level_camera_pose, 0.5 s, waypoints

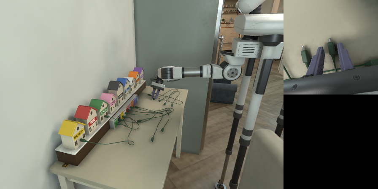R 89 619 1371, -34 87 -36, -74 0 68, 28. Base. Camera 642, -1 40 92, 100 3 0
R522655593466587464426500568028 B500500500

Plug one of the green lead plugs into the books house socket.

R522656592466587464426500568000
